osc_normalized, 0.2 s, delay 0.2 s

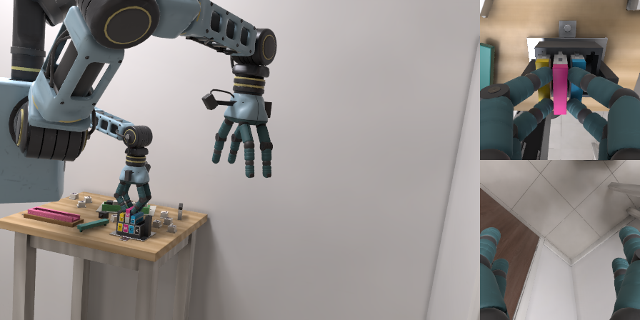R 400 -315 1134, 0 0 -100, 0 100 0, 112, tips 19 -66 131, 19 66 131, -19 66 131, -19 -66 131. L 375 243 885, 0 0 -100, 70 -71 0, 12, tips 19 14 131, 19 -14 131, -19 -14 130, -19 15 130. Base. Camera -35 -1015 1269, 52 84 -15, 85 -51 11

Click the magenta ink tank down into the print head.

[0.000, 0.000, 0.000, 0.000, 0.000, 0.000, -1.00, 0.000, 0.000, 0.000, 0.000, 0.000, 0.000, 0.000, 0.000, 0.000, 0.000, 0.000, 0.000, -0.056, 0.055, 0.030, 0.000, 0.000, 0.000, 0.41, 0.000, 0.000, 0.000, 0.000, 0.000, 0.000, 0.000, 0.006, 0.000, 0.000, -0.009, 0.006, 0.000, 0.000, 0.000]
